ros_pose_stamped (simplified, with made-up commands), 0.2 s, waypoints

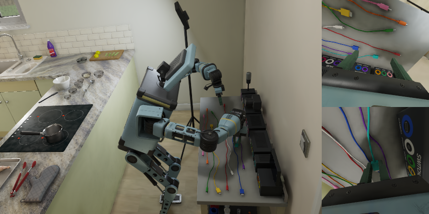R 553 -117 36, -3 -14 -99, 98 -20 0, 19. L 466 256 142, 15 2 -99, -7 100 1, 93. Base. Camera 412 -1521 1239, -19 83 -53, 98 14 -13
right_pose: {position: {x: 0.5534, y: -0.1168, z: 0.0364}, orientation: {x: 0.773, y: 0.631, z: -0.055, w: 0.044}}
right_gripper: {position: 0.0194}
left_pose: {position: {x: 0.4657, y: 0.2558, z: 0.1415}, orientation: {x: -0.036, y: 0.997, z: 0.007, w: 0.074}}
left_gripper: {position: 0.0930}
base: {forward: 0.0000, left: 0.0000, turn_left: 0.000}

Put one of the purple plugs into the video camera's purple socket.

right_pose: {position: {x: 0.5519, y: -0.1297, z: 0.0754}, orientation: {x: 0.747, y: 0.661, z: -0.053, w: 0.046}}
right_gripper: {position: 0.0000}
left_pose: {position: {x: 0.4882, y: 0.2330, z: 0.1285}, orientation: {x: -0.162, y: 0.984, z: 0.016, w: 0.073}}
left_gripper: {position: 0.0530}
base: {forward: -0.0002, left: -0.0002, turn_left: 0.000}
